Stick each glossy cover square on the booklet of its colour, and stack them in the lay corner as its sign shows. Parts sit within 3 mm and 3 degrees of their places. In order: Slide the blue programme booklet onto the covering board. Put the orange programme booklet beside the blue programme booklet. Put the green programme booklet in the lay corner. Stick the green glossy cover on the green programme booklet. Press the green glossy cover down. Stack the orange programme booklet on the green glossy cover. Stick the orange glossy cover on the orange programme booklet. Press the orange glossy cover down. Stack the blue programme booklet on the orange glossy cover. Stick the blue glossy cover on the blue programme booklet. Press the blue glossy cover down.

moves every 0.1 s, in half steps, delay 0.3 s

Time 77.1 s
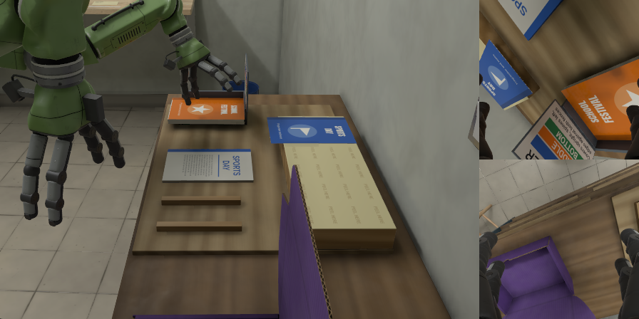C530 R445595395500600500534500594126t518426647i518574647m482574647r482426647e373557407 L483629554546587483436546562126t519588638i518413638m482412638r482587638e388594527

L498506435517538519500
L498508435517538519500
L498506435517540519500
L498508435517538519500
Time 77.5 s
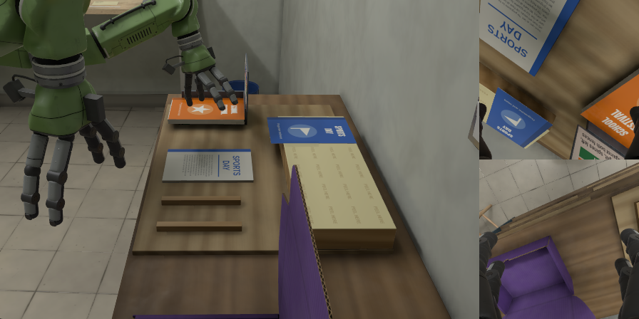C530 R445595395500600500534500594126t518426647i518574647m482574647r482426647e373557407 L483632541529594484452529583126t519589637i518411637m482411637r482589637e394591524

L498508435517538519500
L498510437515536519500
L497514441514534516500
L498524449510526512500
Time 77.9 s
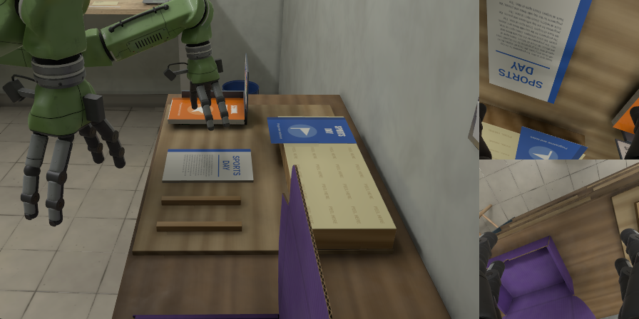C530 R445595395500600500534500594126t518426647i518574647m482574647r482426647e373557407 L482634528512599491474512596126t519589637i518411637m482411637r482589637e400588518

L498534457507516507500
L497540467504508503500
L496542475
L496532485
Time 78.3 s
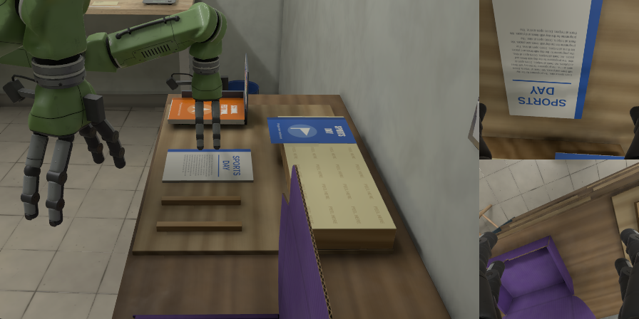C530 R445595395500600500534500594126t518426647i518574647m482574647r482426647e373557407 L482638517501600499495501600126t519589637i518411637m482411637r482589637e405587512

L498520490
hold
hold
hold
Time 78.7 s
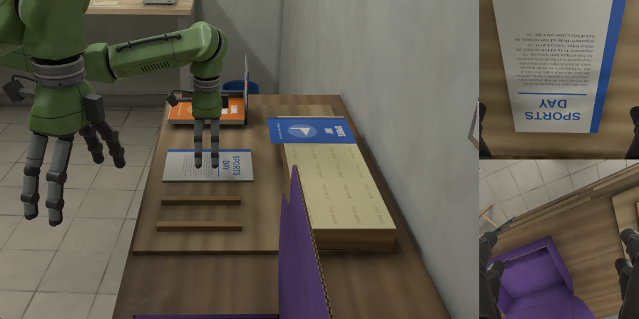C530 R445595395500600500534500594126t518426647i518574647m482574647r482426647e373557407 L482646513500600500497500600126t519589637i518411637m482411637r482589637e405590510

L498510500
L500524500
L500540500
L500544500500498500500
L498538498
